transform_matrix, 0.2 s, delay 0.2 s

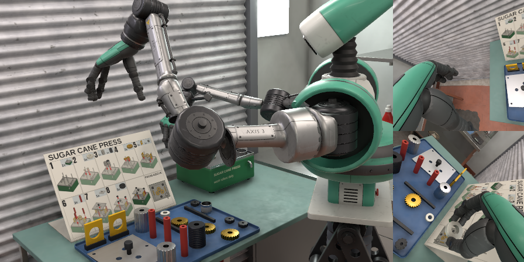R 579 -317 237, 0 0 -100, 36 93 0, 26, tips 15 24 125, 25 65 126, 6 66 125, -10 42 57, -22 42 52. L 504 207 526, 0 0 -100, -100 0 0, 96, tips 15 12 123, 21 -106 124, 4 -106 125, -13 -107 122, -28 -104 102. Base. Camera -48 1209 739, 33 -91 -26, -94 -33 -4
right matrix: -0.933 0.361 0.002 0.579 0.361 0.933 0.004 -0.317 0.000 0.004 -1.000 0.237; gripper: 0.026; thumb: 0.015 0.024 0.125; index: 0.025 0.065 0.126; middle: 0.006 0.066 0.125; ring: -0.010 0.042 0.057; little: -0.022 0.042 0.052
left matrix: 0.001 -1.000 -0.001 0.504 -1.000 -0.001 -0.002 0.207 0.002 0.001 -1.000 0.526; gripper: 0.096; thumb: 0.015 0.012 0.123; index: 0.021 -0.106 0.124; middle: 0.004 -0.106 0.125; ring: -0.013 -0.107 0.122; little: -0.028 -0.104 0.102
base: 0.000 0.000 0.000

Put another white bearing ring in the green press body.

right matrix: -0.774 0.633 0.002 0.572 0.633 0.774 0.003 -0.376 0.001 0.004 -1.000 0.243; gripper: 0.011; thumb: 0.016 0.034 0.123; index: 0.023 0.058 0.125; middle: 0.006 0.062 0.124; ring: -0.010 0.041 0.057; little: -0.021 0.041 0.052
left matrix: 0.001 -1.000 -0.001 0.505 -1.000 -0.001 -0.002 0.208 0.002 0.001 -1.000 0.526
